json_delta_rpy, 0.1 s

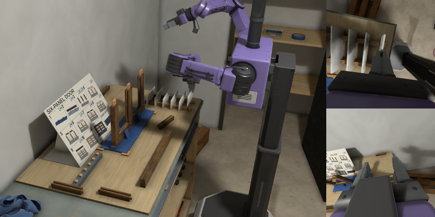R 514 -158 1330, 87 0 -49, 0 -100 0, 60. L 356 -156 969, 0 -29 -96, -100 1 0, 5. Base. Camera -12 1736 1924, 24 -84 -49, -96 -29 3

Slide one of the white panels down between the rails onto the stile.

{"left": {"position": {"x": 3.2, "y": 5.1, "z": 13.9}, "rotation": {"roll": 0.1, "pitch": 0.3, "yaw": 1.2}, "grip": 0.00}}
